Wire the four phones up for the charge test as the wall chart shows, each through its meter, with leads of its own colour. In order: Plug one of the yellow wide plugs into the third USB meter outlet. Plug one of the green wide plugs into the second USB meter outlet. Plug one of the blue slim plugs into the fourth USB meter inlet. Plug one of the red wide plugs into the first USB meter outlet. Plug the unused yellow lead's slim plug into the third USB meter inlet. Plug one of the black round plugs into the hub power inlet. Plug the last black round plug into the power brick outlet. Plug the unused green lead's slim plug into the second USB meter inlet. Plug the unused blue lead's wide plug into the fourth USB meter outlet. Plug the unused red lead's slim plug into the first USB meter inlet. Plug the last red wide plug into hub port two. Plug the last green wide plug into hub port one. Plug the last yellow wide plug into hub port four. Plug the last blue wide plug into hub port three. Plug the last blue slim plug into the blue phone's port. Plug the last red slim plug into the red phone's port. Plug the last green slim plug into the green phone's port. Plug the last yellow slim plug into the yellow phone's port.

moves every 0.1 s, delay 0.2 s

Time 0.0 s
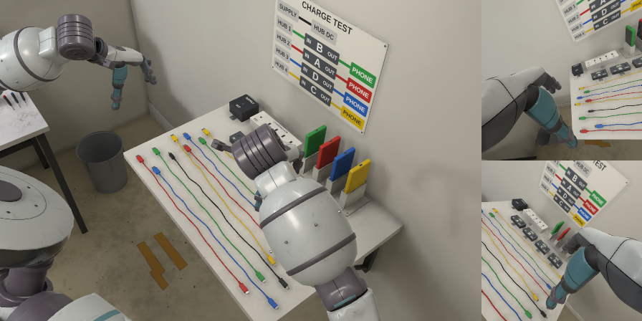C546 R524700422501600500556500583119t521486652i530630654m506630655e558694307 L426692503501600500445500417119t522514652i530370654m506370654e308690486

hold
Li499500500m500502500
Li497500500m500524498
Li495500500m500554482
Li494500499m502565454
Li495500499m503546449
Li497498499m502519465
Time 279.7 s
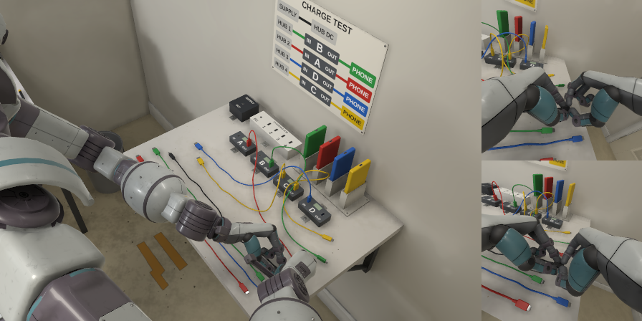C546 R531759393478594526576500565000t525544633i527570635m509556579e510649264 L527756400551566445429497430000t521458653i524431656m508445593e390731483

Lt501491498i502509497m500500496
Lt501493499i501508498m500500496
Lm500500496
Lt504493498m500500497
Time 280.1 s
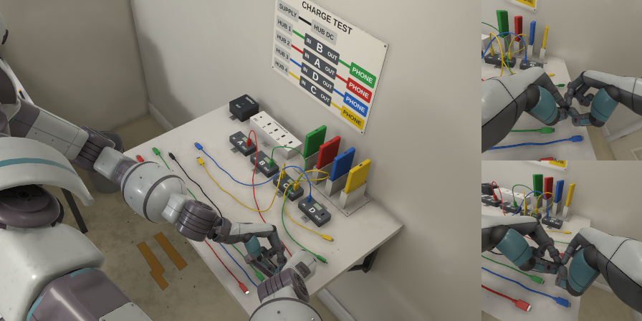C546 R531759393478594526576500565000t525544633i527570635m509556579e510649264 L527756400551566445429497430000t521457653i524430655m508446588e390731482

Lt506494498
Lt506494498
Lt506494498
hold
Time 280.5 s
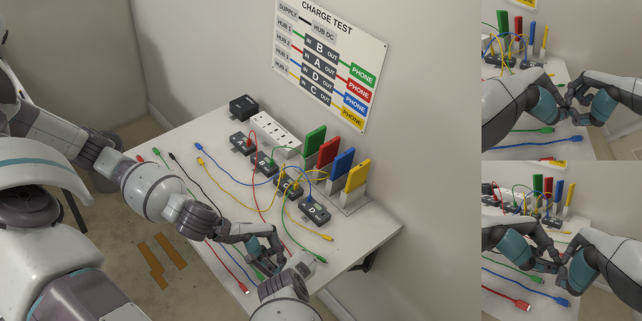C546 R531759393478594526576500565000t525544633i527570635m509556579e510649264 L527756400551566445429497430000t523457653i524431656m508446585e390731483

Lt504493498
hold
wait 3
Rt500503499i501496498
R500500500t500499500i500499500
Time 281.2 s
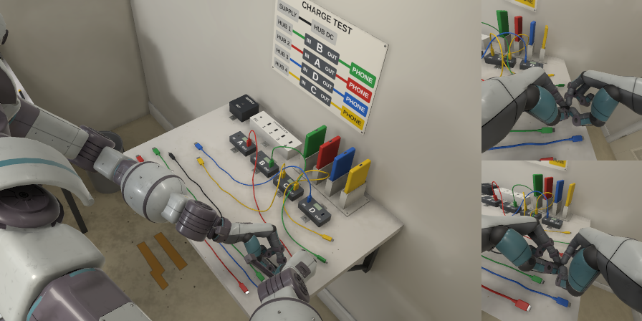C546 R531759393478594526576500565000t525544633i527570635m509556579e510649264 L527756400551566445429497430000t524458653i524431656m508446585e390731483

Ri500501500
Rt500499500
Rt500499500i500502500
Rt500498500i499502500
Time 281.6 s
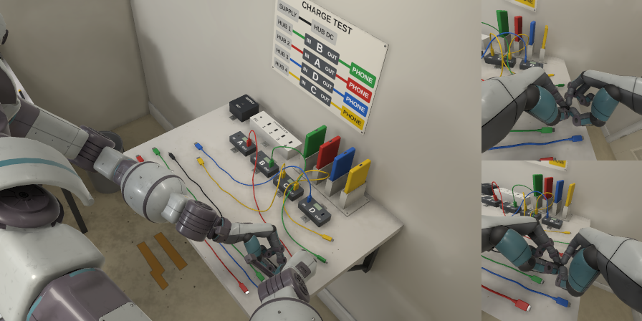C546 R531759393478594526576500565000t524544632i527571635m509556579e510649264 L527756400551566445429497430000t525458653i524431656m508446585e390731483

Rt500493501i499507500m500500501
Rt501491502i499510500m500499506
Rt501491501i499509500m500498509
Rt501492501i500502500m500498509
